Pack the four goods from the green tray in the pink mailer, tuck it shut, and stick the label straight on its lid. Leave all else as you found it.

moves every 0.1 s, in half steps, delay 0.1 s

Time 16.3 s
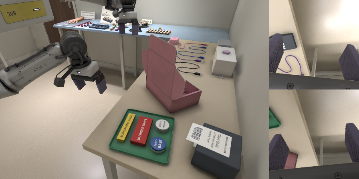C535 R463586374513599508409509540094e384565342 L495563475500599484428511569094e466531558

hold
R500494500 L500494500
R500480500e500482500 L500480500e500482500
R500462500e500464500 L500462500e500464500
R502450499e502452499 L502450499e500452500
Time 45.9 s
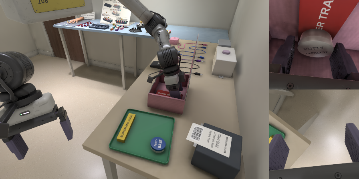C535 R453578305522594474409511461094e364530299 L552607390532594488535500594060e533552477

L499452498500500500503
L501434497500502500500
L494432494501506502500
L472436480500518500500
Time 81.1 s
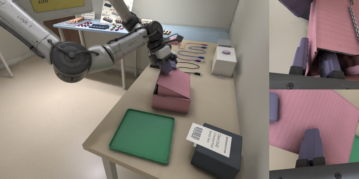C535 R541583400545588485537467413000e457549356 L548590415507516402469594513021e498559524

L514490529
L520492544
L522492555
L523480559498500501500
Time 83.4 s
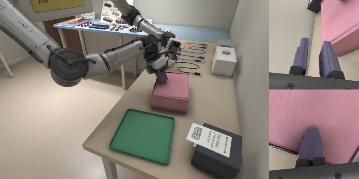C535 R538595402545588485537467413000e453554357 L556581435507515401468594512021e496549535

L498500501
hold
R500498500 L499500498502500499479
R500478500 L500498493513504494500
R499452496498500501520e513482484 L499496484527508487500
R504430481493498497500e516472470 L502494477540512481500
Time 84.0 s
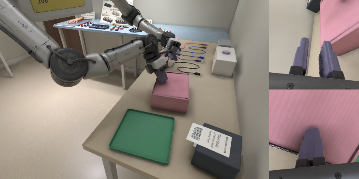C535 R537594402545588485537467413000e453554357 L556581435506518402470594516017e498548536

R505426458484494494500 L503494472547516476500
R503444433474490491500 L501496476547516476500
R501466415466488489500 L498496479543514478500e586408481
R500484406462488487500 L498496482542512479500e561440476
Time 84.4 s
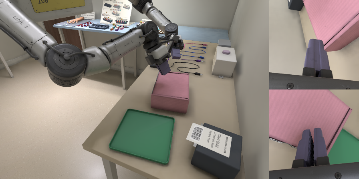C535 R538580394549584478538456419009e455548349 L556580429502547412487588546000e518527536

R500492403461488485500 L499496481543514481500
R503500400460486483500 L502496482544514480500
R505510396461486481500 L503496479548514478500
R504522391459484479500 L503494476550514474500
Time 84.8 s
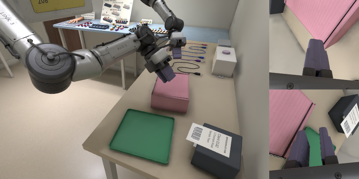C535 R538578374560570461539432438020e452544335 L556579426503570429505571570000e528520531

R502534391459484479500e462490446 L506492477552514473500
R502542395459486479500e463494455 L506492479551514476500
R502548402463486477500e466504470 L503492483542514479500
R502552412467486479500 L502494489532510486500
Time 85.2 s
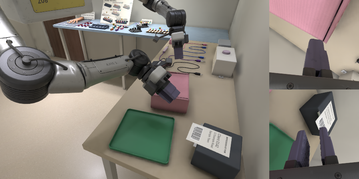C535 R539584352573547451533412464020e444542324 L557577421512590457523540589000e533527520

R500546428473490482500 L501498494519506492500
R500536450482492488500
R502518477491496494500
R500506493
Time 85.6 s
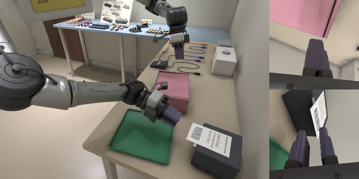C535 R539593336582527450523404485020e439545322 L557576419516594470530524592000e536530514

hold
R500500500500500500500
R500500500 L500500500
hold
R502500499
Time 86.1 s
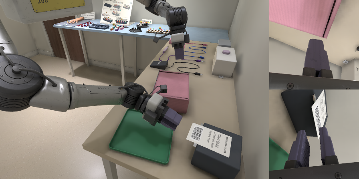C535 R539594336583526450522403487020e438545322 L557576419516594470530524592000e536530514

R513502491
R526502485
R531502482
R528504484
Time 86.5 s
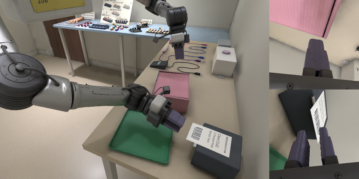C535 R543595334583526450522403487020e440545323 L557576419516594470530524592000e536530514

R523506484
R523504487
R521504488
R517504489e518494509
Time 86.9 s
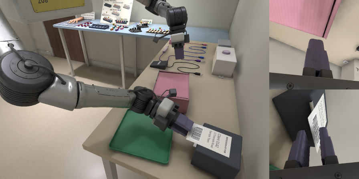C535 R548596330583526450522403486020e443544326 L557576420516594470530524592000e536530514

R510504493
hold
hold
R498500501500500500496
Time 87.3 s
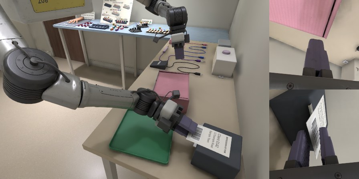C535 R550596329583526450522403486020e445544327 L557576419516594470530524592000e536530514

hold
R500500500
R500500500500500500496
R500500500500500500496
